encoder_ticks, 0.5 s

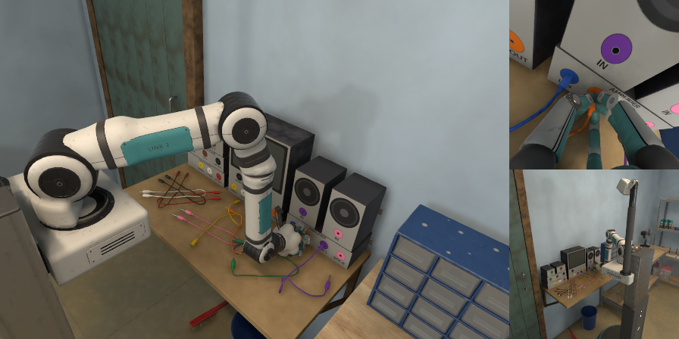R joints 30 72 103 -31 -61 111, 651 -214 48, 91 0 -42, -13 -95 -28, 9, tips 0 -8 146, 9 -1 148, 4 9 147, -11 16 144, -16 -6 144. Torso joints 894. Base. Camera -96 -623 853, 63 55 -55, 69 -72 7
2395,2864,3225,1690,1352,3307,9,0,-8,146,9,-1,148,4,9,147,-11,16,144,-16,-6,144,894,0,0,2048

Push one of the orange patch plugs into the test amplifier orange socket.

2391,2867,3217,1692,1361,3311,0,0,9,136,-16,5,129,-8,-12,130,-1,1,134,-1,0,134,893,0,0,2048
